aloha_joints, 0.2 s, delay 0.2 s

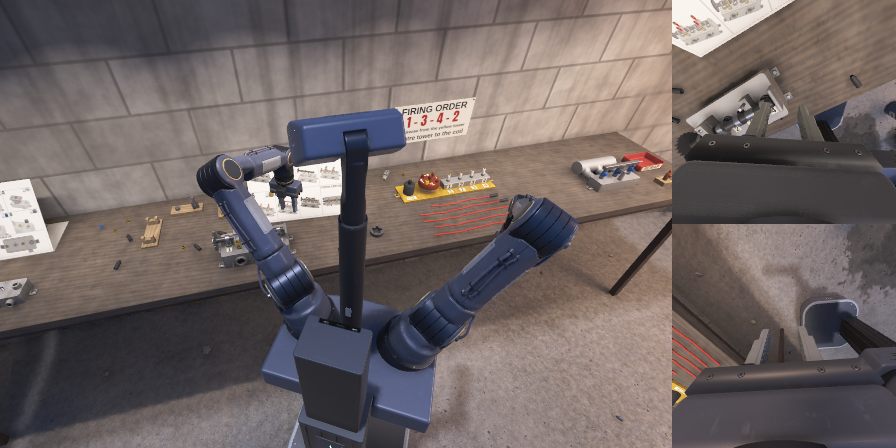R joints 29 11 9 105 -24 60 -100, 380 -386 186, 0 0 -100, -100 -1 0, 40. L joints 48 22 42 95 -37 70 1, 436 371 196, 0 -1 -100, -6 -100 1, 40. Torso joints 575. Base. Camera -471 -110 1037, 70 23 -68, 29 -96 -2
[0.843, 0.387, 0.740, 1.654, -0.642, 1.217, 0.025, 0.36, 0.509, 0.188, 0.157, 1.829, -0.416, 1.040, -1.740, 0.36, 0.575, 0.000, 0.000, 0.000]

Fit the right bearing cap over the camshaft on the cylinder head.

[0.841, 0.388, 0.740, 1.653, -0.643, 1.218, 0.026, 0.36, 0.510, 0.189, 0.157, 1.828, -0.415, 1.041, -1.740, 0.36, 0.575, 0.062, -0.067, 0.001]
